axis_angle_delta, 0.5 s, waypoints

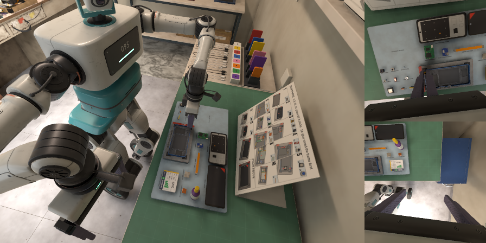R 338 -435 1014, 0 0 -100, 0 -100 0, 128. L 415 20 859, 0 1 -100, 19 -98 -1, 7. Base. Camera 530 -504 1505, -18 62 -77, 93 35 6

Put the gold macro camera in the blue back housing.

right position: 0.0 0.0 0.0; rotation: 0.84 -0.53 0.10 0.1
left position: -0.3 -3.5 -1.0; rotation: -0.89 -0.46 0.01 0.4; gripper: 0.7
base: 0.0 0.0 0.0
